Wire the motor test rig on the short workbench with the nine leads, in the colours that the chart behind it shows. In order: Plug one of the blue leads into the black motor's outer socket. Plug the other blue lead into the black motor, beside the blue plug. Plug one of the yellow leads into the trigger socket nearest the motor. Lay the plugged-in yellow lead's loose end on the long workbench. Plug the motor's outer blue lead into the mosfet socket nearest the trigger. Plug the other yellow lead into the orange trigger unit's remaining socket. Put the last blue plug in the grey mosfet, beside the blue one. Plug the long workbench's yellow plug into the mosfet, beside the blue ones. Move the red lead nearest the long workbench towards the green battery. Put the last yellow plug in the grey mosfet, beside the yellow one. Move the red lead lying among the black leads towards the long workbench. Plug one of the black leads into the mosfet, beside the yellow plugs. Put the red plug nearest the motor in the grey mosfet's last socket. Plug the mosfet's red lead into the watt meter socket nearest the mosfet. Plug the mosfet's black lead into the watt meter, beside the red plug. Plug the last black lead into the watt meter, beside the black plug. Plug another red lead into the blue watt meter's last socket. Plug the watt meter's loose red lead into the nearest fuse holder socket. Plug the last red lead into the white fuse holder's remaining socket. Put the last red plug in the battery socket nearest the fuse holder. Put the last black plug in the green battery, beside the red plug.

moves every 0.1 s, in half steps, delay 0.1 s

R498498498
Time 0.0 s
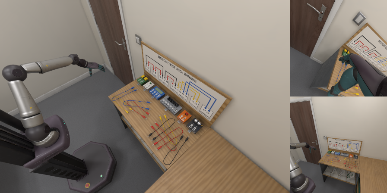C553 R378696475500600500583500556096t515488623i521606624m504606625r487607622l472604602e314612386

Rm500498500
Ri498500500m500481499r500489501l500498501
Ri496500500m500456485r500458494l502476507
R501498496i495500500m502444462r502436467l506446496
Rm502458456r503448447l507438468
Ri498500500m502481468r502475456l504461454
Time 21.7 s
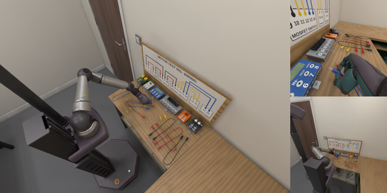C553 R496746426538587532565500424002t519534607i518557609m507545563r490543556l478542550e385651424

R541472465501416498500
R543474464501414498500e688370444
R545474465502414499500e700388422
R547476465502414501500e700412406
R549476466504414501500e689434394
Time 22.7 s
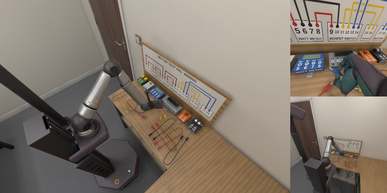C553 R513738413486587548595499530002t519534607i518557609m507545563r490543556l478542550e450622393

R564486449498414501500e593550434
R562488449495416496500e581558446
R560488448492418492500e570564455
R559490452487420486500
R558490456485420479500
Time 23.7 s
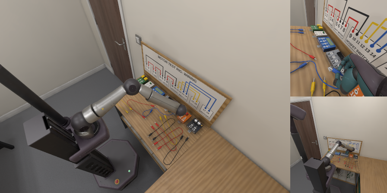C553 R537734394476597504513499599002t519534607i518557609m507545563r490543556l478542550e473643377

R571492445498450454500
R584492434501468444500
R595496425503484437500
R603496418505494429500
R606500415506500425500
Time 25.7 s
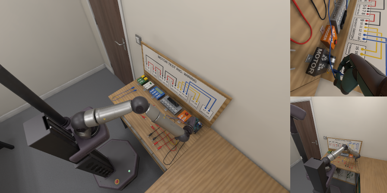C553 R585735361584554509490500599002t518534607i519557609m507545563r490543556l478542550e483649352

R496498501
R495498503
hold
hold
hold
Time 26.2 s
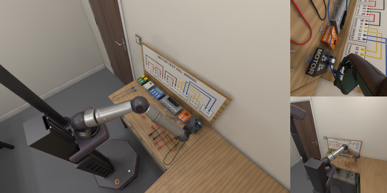C553 R585735361584554509489500599002t518534607i519557609m507545563r490543556l478542550e482649352

hold
R496500501502500494500
R496504501502500486500
R495512503504500476500
R495516503506500471500
R495516503505500472500
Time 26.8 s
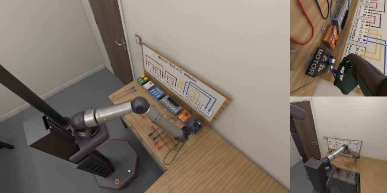C553 R584736362589545510489499599002t517534607i519557609m507545563r490543556l478542550e483651352

R496512501504500476500
R498506501502500484500
R498504499501500490500
hold
hold
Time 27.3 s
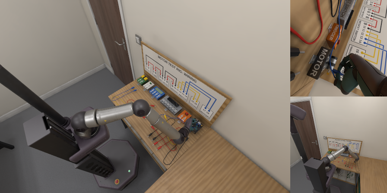C553 R585738362593535511489498599002t517534607i519557609m507545563r490543556l478542550e484654350

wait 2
R498502501502500501500
R498506501504500499500
R498510501
R498514501504500499500
R498516501502500501500
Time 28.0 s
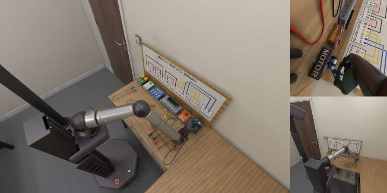C553 R585739362593534511489497599002t517534607i519557609m507545563r490543556l478542550e484656349

R498518501
R498514499
R496514499
hold
R497512497
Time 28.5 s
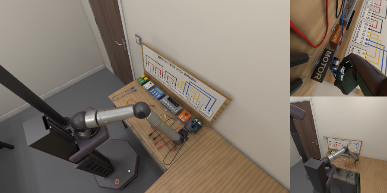C553 R585742362593534512489496599002t515534607i519557609m507545563r490543556l478542550e484658349

hold
hold
R497504497
hold
hold
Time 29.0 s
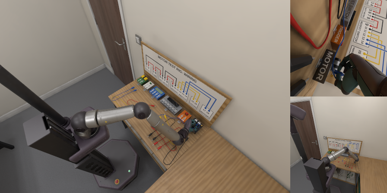C553 R584743362593534512489496599002t515534607i519557609m507545563r490543556l478542550e484659349

hold
hold
R498500499
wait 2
R496502499
R498504501
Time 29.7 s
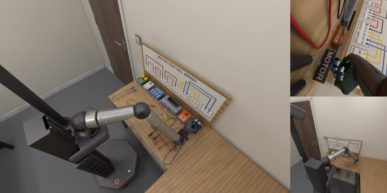C553 R584743362593534512489496599002t516534607i519557609m507545563r490543556l478542550e484659349

hold
R500506500
R501508498
R499508496
R497506495
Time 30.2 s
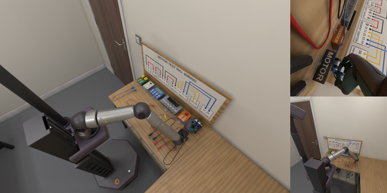C553 R585743363593534512489496599002t515534607i519557609m507545563r490543556l478542550e484659349

hold
R496502499
R496502499
hold
hold
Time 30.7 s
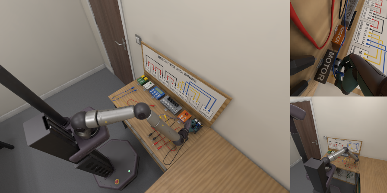C553 R585744362593534512489496599002t515534607i519557609m507545563r490543556l478542550e484660349

hold
hold
hold
hold
hold
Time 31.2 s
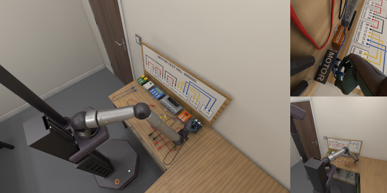C553 R585744362593534512489496599002t515534607i519557609m507545563r490543556l478542550e484659349

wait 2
R499504498t504520488i504481487l500500501
R499506498t505524484i505478483
R497512497
R495518495
R496524493l501500500
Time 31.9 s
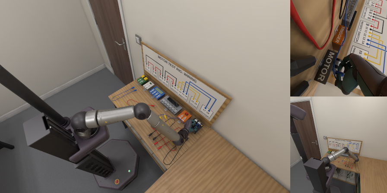C553 R585744362593534512489496599001t514534607i518557609m507545563r490543556l478542551e484660349

R496528491
R497530487
R498532485
R497532482
R495530482
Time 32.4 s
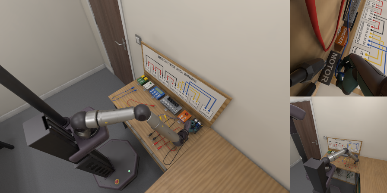C553 R585747362593533512489496599000t513537606i519555608m507545563r490543556l478542551e485663348

hold
Rt507518489i504484489
hold
R496510493t507518488i504483488
Rt507519487i504482486
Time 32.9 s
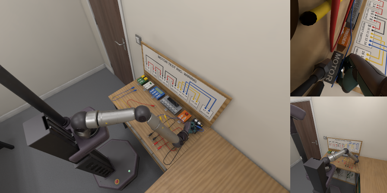C553 R584749361593534512489496599000t514543604i520550606m507545563r490543556l478542551e485665347

R499498498500500500500i504481486
hold
hold
R501500498t507520486i504481485
hold
Rt507519486m500501499l500500499
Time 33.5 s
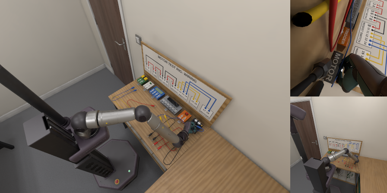C553 R584749360593534512489496599000t514543605i520549607m507545563r490543556l478542551e485664347

R498500499t506515489i504486488m500501498r500501498l500501498
Rt505510493i503490492m500501497
Rt504505496i502494495r500501498l500501498
Rt504500499i502499499m500501498r499501498l499501498
Rt503499500i501501500m500500501r499500501l500499501
Rt503499500m500499504r500499503l501498503
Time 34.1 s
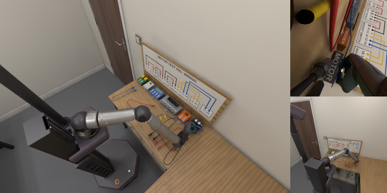C553 R584749360593534512489495599000t514541605i520550607m507546559r490544553l477544548e485664347

R496496499i500502500m500498506r500498505l502497505
R496490499t502504498i500497498m500498506r500498505l501498504
R498476499t503513492i502489492r500499503l501499503
R498466501500500500500t505520487i504482486m500500501r500500501l500500501
R498466501t505521486i504481485m500501498r500501498l500501499
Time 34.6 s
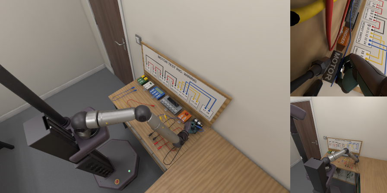C553 R584747360593534512489496599000t515541605i520550606m507544567r490542559l478540554e485662347

Ri505481485l500501498
Rt506519486i505484486m500500497r500501497
Rt505515490i504487490m500500497l500501498
Rt504510493i503492493r500501498l500501498
Rt503506496i502496496m500501497r500501498l500501498
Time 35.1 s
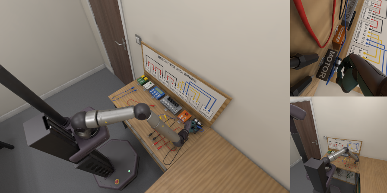C553 R584744360593534512489496599000t515541605i519550607m507545563r490543556l478542551e484659348

R496492499499500504500t503504497i502498498m500500499r500500499l500500499
R495482496498502514500t502497499i500505500m500499504r500499502l501498502
R491472493496504528500t501488501i498513502m500499507r500498505l501497507
R490468491495506540500t501485501i498517502m499499511r500498507l501497509
R488468491493506548500t500488502m499500509
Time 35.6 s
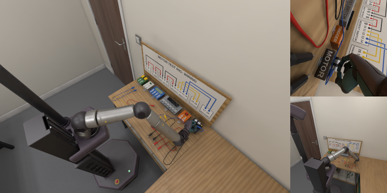C553 R584741360590543510490496599001t517535605i520558607m507544566r490542559l478540554e484654350

R488470491493506550500t500495501i498505501
R488470491492506552500i498500500m500500503r500500502
R489470489492508552500t501501500r500500502
R490472491493508548500r500500502
R490478491493506540500t500501500i500499500r500500502
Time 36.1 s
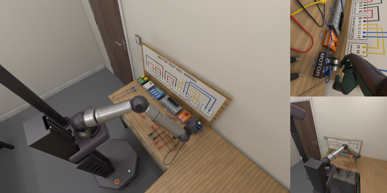C553 R581737358570571504496498600012t517527606i518566608m506543574r490541564l478539559e482647354

R491484493496504528500t500501500
R495490496498502516500i500499500r500499501
R496494499t500501500i500499500
R496498499499500504500t500501500
hold
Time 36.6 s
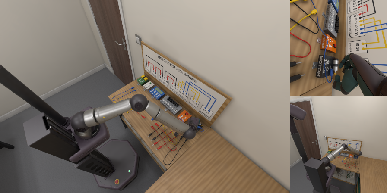C553 R580735357558581501498500600011t517529606i518565608m506543574r490540566l478539559e482647354

R498498501
hold
hold
R500498500503508503500
R504500499507516506500
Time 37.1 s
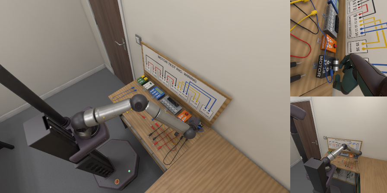C553 R580735357557582501499500600010t517529606i518565608m506543574r490540566l478539559e482647355

R511502499511532513500
R519504499514546518500
R523504500516558525500
R525506499519564528500
R525506499519566528500
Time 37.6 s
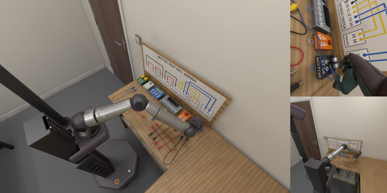C553 R583737356544589493529493595010t517529606i518565608m506543574r490540566l478539559e482648356

R528506497521566529500
R528504497519568528500
R528506497521568529500
R528506497519568528500
R528506495522568527500
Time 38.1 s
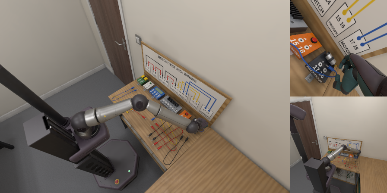C553 R588739355521597491570491570010t517529606i518565608m506543574r490540566l478539559e482654359

R528508495520566526500
R526506495518562526500
R520504495515550521500
R513504497510536515500
R506502500508522508500
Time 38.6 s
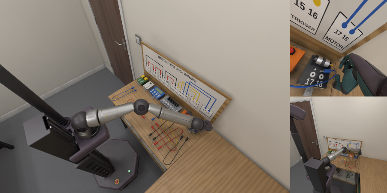C553 R592740355502600498593499538010t517529606i518565608m506543574r490540566l478539559e483664357

hold
R498498499502506501500
hold
hold
hold
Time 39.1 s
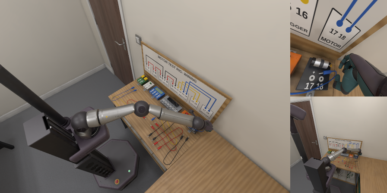C553 R593741355500600500595500532010t517529606i518565608m506543574r490540566l478539559e483665356

hold
R497504503
R496512507
R493522511
R492530514
R492534512
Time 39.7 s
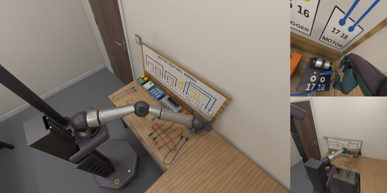C553 R592743356500600500595500532010t517529606i518565608m506543574r490540566l478539559e483667357

R493532509
R496528505
R498524501
R496520499
R496512499
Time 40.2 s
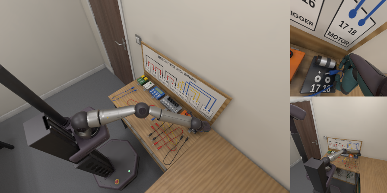C553 R592750357500600500595500532010t517529606i518565608m506543574r490540566l478539559e483671356

R496506499
hold
hold
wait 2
Rt500504500i500495500
hold
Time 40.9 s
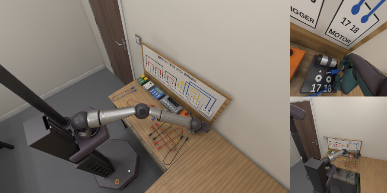C553 R592751357500600500595500532010t517529606i518565608m506543574r490540566l478539559e483672356

Rt500504500i500494500
Ri501494499
Rt500502500i501494499
Rt500498500i501494500
Rt500500499i500499499m500500499
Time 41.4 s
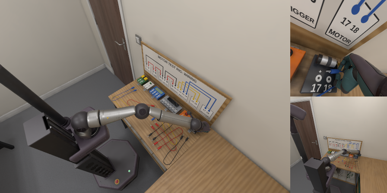C553 R592751357500600500595500532002t517533607i519557608m506543574r490540566l478539559e483672356

Rt501503498i500498498m500500497r500501498l500501498
Rt501505497i500498497r500500497l501501497
Rm500500497
Rt500505498i501495498m500500497r500500497l501501498
Rm500500497r500500497l500500498
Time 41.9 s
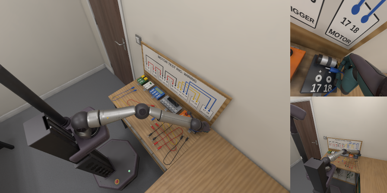C553 R592751357500600500595500532000t518535605i519555606m506543571r490540563l479540556e483672356

R496496499502502501500i501495499m500500497l500500498
R490496497504506501500t501503499m500500497r500500497l500500498
R483496493508510502500t501502500i500499500m500500497l500501498
R476498489512514503500i500499500r500501498
R471496484514518504500i500498500m500501499r500502499
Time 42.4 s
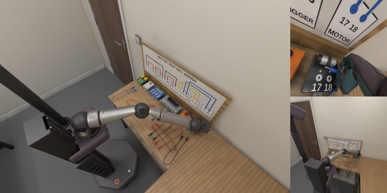C553 R591751357499600502596500529000t517536605i519553607m506544566r490540559l479541553e483669358

R469498485515520504500
R471496486514518504500
R474498489512514503500
R482498491508510502500
R487498494
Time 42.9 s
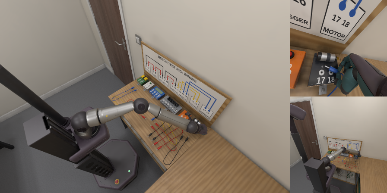C553 R586750354498599512598500518000t517536606i519553608m506544566r490542558l479541553e482663361

R492498498502504501500t500503499m500500501r499500501l500500501
hold
hold
hold
hold
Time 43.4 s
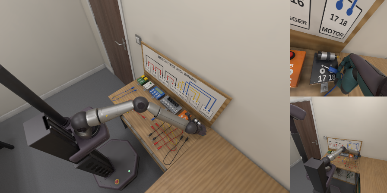C553 R585751354498599513599500515000t517536606i519553607m506544566r490542559l478541554e482662362

Rt501502499m500500501
Rt501500500i500502500m500500502r500500502l500500501
Rt501495501i499508500r500501503l500500502
Rt500493501i498511500m500498505r500498506l501498504
Rt500493501i499510500r501498504l501498504
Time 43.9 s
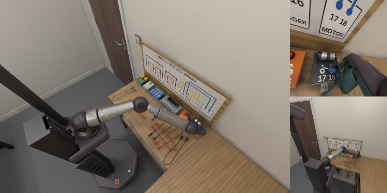C553 R585751354498599513599500515004t518533606i518559607m506544569r490542562l478540556e482662362

Ri499505500m500499504r500498504
Rm500500502l500500502
Rm500501502r500500501
Rt500500499
hold
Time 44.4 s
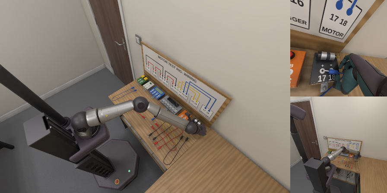C553 R585751354498599513599500515010t518529607i518564607m506543574r490540566l478539560e482662362

R498498499502500499500
R498498501506498500500
R495498503512498501500
R494496507522496504500
R493498511528494505500
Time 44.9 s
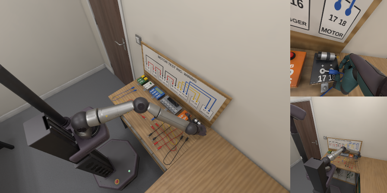C553 R584751355497598519599500516009t518529606i518564607m506543574r490540566l478539560e483662359

R495496511533492507500
R492498512533492507500
R494498513535492508500
R493498511533492507500
R493496509528494504500
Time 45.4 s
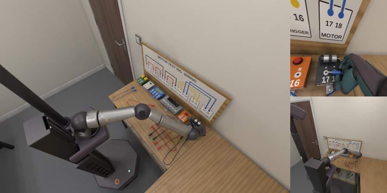C553 R584750358491591540598501522010t518529606i518564607m506543574r490540566l478539560e485667349

R495496505520496503500
R495496505512498501500
R497498503
hold
R498500501502500501500
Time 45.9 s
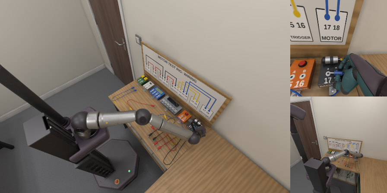C553 R583750359488587548597500524010t518529606i518564607m506543574r490540566l478539560e485670345

hold
hold
hold
hold
hold
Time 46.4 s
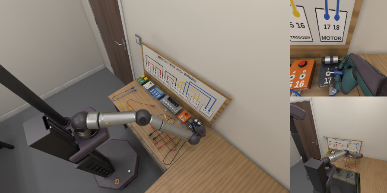C553 R583750359488587548597500524010t518529606i518564607m506543574r490540566l478539560e485670344

hold
hold
R496496499498494499500
R497498497498488499500
R495500495498486499500
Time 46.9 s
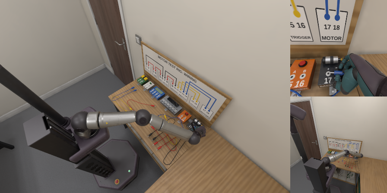C553 R583750359487587547597500526010t518529606i518564607m506543574r490540566l478539560e485671343

R495504495498486499500
R495504496499490498500
R496504501
hold
R496502501500500500500
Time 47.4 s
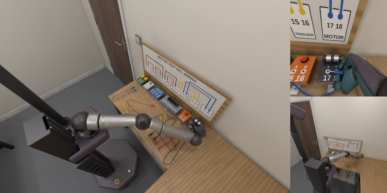C553 R583751359485588546595499532009t518529606i518564607m506543574r490540566l478539560e485675340

hold
Rt500500501m500500501
hold
Rm500501501
Rt500505500i501495500
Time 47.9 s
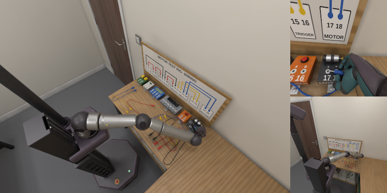C553 R583751359485588546595500532009t518529606i518564607m506543574r490540566l478539560e485675340

hold
hold
Rt499498500i500495500
Ri499500500
Rt499501499i500498499m500499499r500500499l500500499
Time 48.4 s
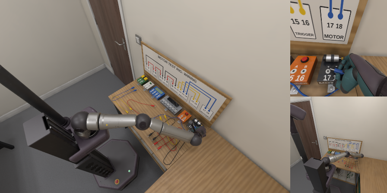C553 R583751359485588546595500532005t518531606i518559608m506544574r490540566l478539560e485675340

R496500499t500505498i501496498m500500497r500500497l501500497
Rt500507497i501494497
R498494499m500500497r500500497
R498486499t500506498i501494498m500500497r500500497l501500498
R498474499t500503500i500497500m500500497r500500497l501500498
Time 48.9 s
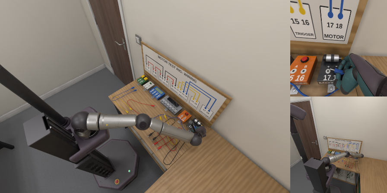C553 R583751358485588546595500532001t518534605i519557607m507544570r490540562l479539556e485675340

R496460501t500502500m500500497r500500497l500500498
R496460501m500500497r500500497l500500498
R498468501i501497498m500500497r500501498l500501498
R498482501
hold
